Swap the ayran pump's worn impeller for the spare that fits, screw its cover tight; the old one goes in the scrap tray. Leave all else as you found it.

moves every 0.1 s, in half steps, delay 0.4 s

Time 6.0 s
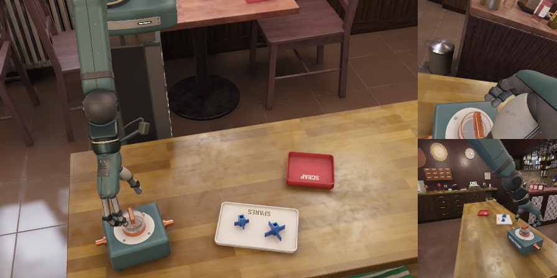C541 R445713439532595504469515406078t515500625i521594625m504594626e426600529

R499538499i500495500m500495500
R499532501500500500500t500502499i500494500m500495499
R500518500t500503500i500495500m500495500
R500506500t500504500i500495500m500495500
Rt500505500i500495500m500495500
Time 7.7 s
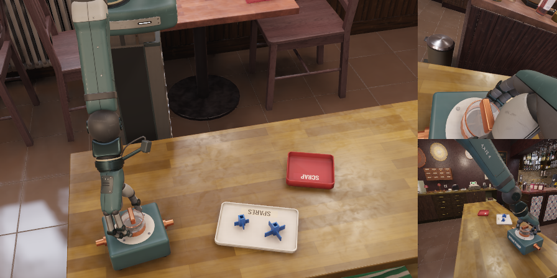C541 R445726439532595503469514406049t515515624i521579625m504580625e426609525

R504522501504470518500
R506520503504470518500t500540487
R507520501504470518500
R508522503504468518500
R508522503503468517500
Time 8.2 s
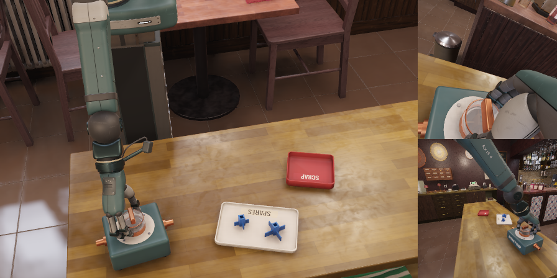C541 R444727439521597509483512402046t520516625i520577625m504576625e427611524

R507522504503470517500
R507522504503470517500
R507522504500468517500
R506522506500468517500
R506522506500468517500
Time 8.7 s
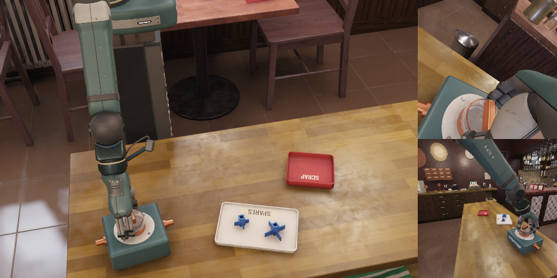C541 R444727438501599512510512401045t523516624i520578625m504576625e428612524

R504520504497468517500
R503516506497468517500
R503514506497470517500
R500510506497470517500
R500508506496470518500
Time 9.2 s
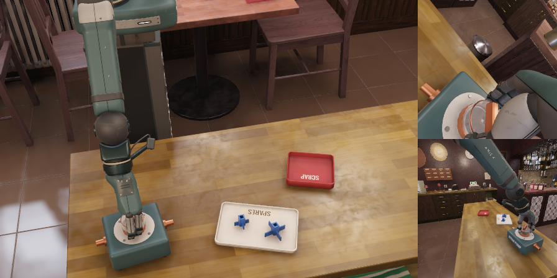C541 R445727438484598506535512407045t517516624i520577624m504576625e430612524

R501506504494470517500
R499506504497480511500
R496506501500492506500
hold
hold
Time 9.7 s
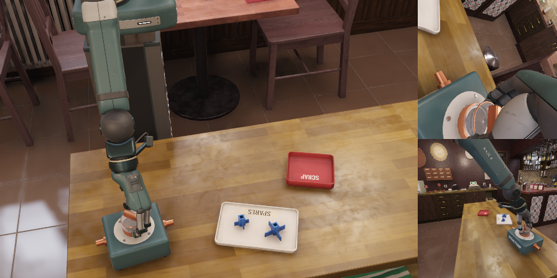C541 R446727439471596495555512417046t516516624i520577624m504576626e431610525

R497504500t501521496i500488498m500494498
R497502500t499500500i500499500m499500500
R497502500t500498500i500502500m500502500
R497498500t500497499i500505500m501505500
R496486499t501491499i500512501m501511500
R500472497501498501500t500486499i501519501m500514500
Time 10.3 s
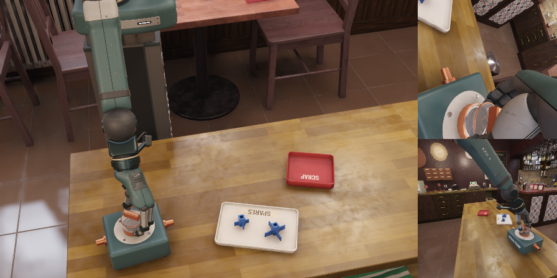C541 R446726439469595491559512420048t516513625i519577624m503576626e431610526

R514474497501496501500t499489500i501511501
R527482496500496500500t499496500i501503499
R521492487t499502501i501497500
R507498476
R486500466500504500500t500502500
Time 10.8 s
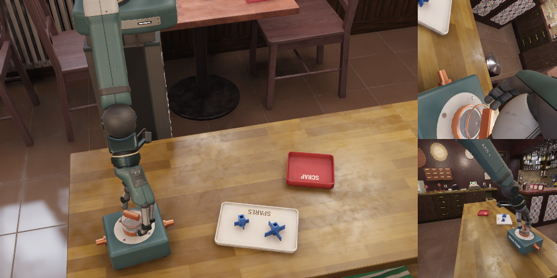C541 R448722438468594492561514422078t515499624i520594626m504591626e432607526

R473500459500506500500
R487500450501504499500
R514498446
R544498468500496500500t497503501
R562498497500492500500t497504501
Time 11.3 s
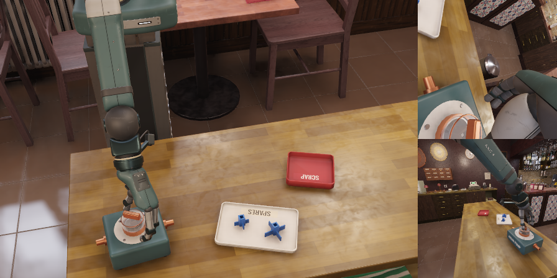C541 R447721431468594492559514420075t517501624i521591626m504592626e431612525

R551498531500492500500t499506501
R530500555
R491500557499502499500t504504500
R459498544501508499500t505500500
R438500511501512499500t504496500
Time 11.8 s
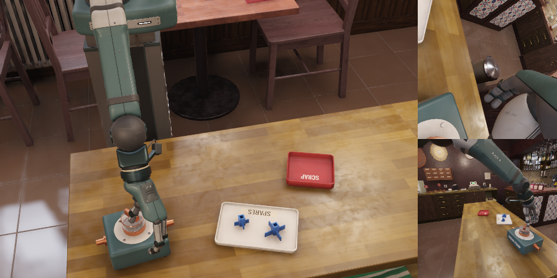C541 R457721427469595492562514423075t510502624i521591626m504592626e436618524

R436500476501512499500t502493500
R463500449501508499500t499493500
R494500438t496494499
R531498452500498500500
R557498478500492500500t495501500
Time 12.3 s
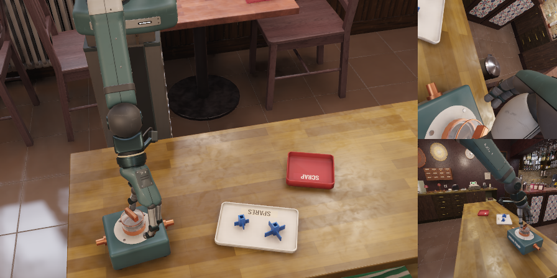C541 R448720433469595494557514419070t519506625i521591626m504592626e432610525

R559498514500490500500t497504500
R545500543t499504500
R511500557t503505501
R476500555501504499500t505501501
R452500531501508499500t505499501
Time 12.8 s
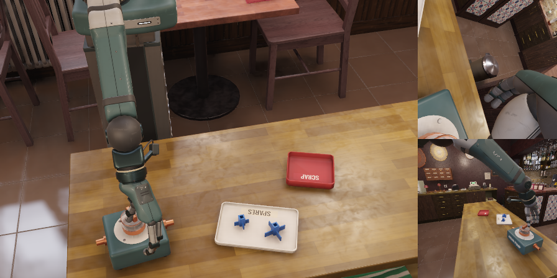C541 R455720425470595495559514421078t511498624i521591626m504592626e435620523

R443502503500510500500t503495500
R452502480500508500500
R469502469500506500500t499495499
R486502466t497496499
R499500467t496498499
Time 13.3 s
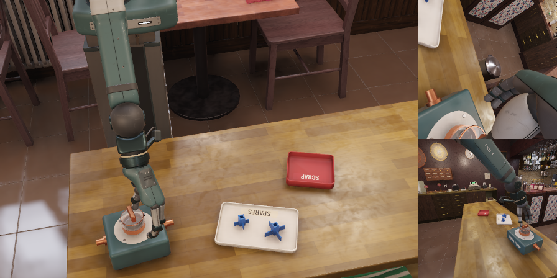C541 R450720435470595495557514419071t518506625i521591626m504592626e432610526

R507500473t495500500
R513498479500498500500t495502500
R517498483t496503500
R523500486500496500500t497504500
R525500492t498505501
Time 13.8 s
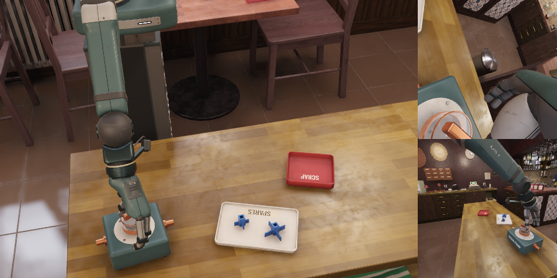C541 R446720427470595496554514417078t517499624i521591626m504592626e431617523

R525500497500496500500
R524500504500496500500t501505501
R523500509500496500500t502506501
R521500513500496500500t504506501
R518500516
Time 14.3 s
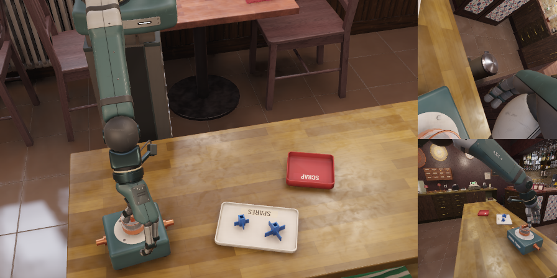C541 R452720424470595496557514419077t511499624i521591626m504592626e433621523

R514500520500498500500t505504500
R508500523t505501500
R503500525t505499500
R499500524500500500500t504496500
R493500521t503495500
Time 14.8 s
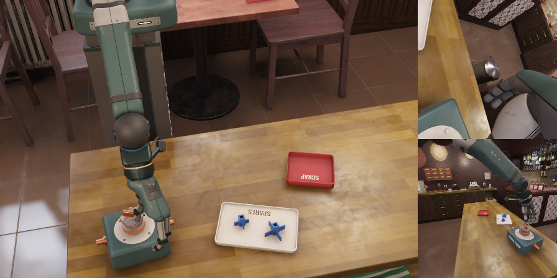C541 R457720428470595495560514421069t513507625i521591626m504592626e436618524

R489500520t501494500
R483500517500502500500t501494499
R480500514t500494499
R476498510500504500500t500494499
R475498503500504500500t498495499
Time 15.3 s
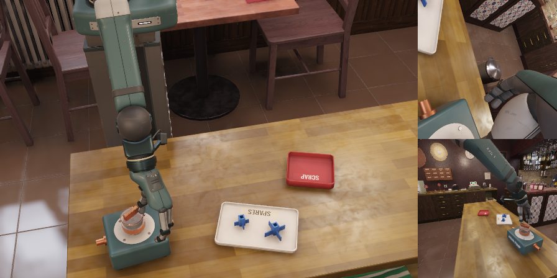C541 R456720434470595495560514421071t517506625i521591626m504592626e436612526

R475500497500504500500t497495500
R477500494500504500500
R486500494t496496500
hold
Rt496499499
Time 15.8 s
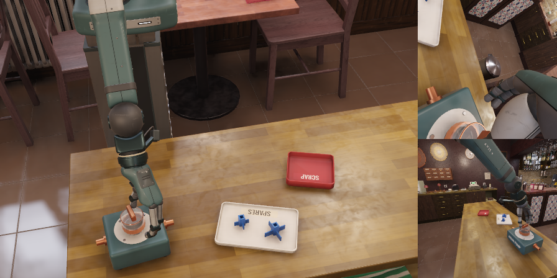C541 R451720435470595495557514419074t518502624i521591626m504592626e433609526

Rt496500500
Rt496501500
R499498499t496501500
R492498494500502500500t497502500
R484498487t497502499
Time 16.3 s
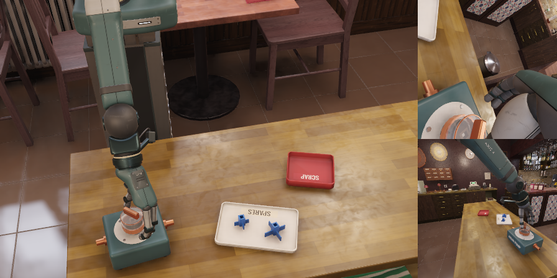C541 R449720434470595496556514418077t516499624i521591626m504592626e432610526

R486498483500502500500
R490498482500502500500
R494498480
R499500479
R503502480t501500501
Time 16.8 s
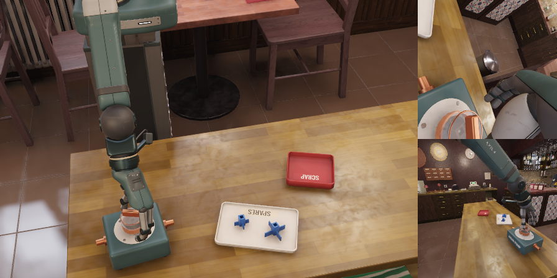C541 R446720432470595496555514417074t515502624i521591626m504592626e431611525

R507500482t502500501
R511498483
R510496490
R499486501t501501500
R489480514
